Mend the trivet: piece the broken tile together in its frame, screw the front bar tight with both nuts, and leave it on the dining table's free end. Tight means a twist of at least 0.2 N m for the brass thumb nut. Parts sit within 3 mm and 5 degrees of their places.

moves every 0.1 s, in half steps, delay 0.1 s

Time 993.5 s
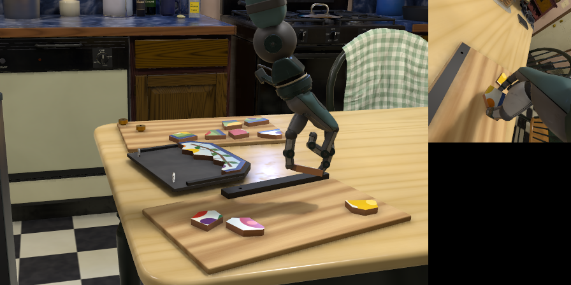C517 R546590512478594476594528522029t515517625i515576626m507545563e500450519

R434502576482420532500
R432502576483418532500
R432502576487416530500
R430504576489414529500
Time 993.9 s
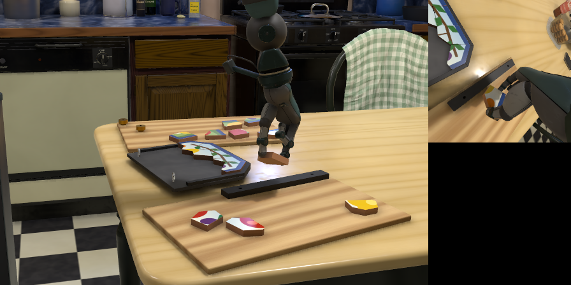C517 R532590526481585451558550564029t516517625i515576626m507545563e500447531

R428504575491412529500
R428502573493412529500
R427500571495410529500
R427500567497410530500
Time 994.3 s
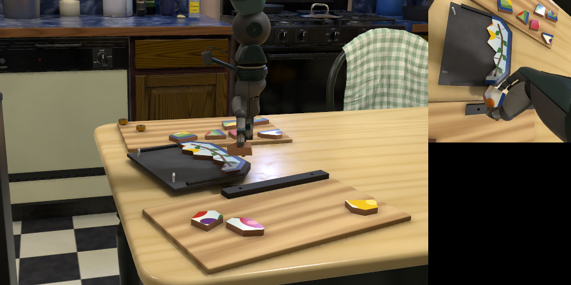C517 R517590541501580440496560580029t516517625i515576626m507545563e499446546

R429500564499410530500
R429500562501410530500
R431500562504408532500
R430498560504408534500
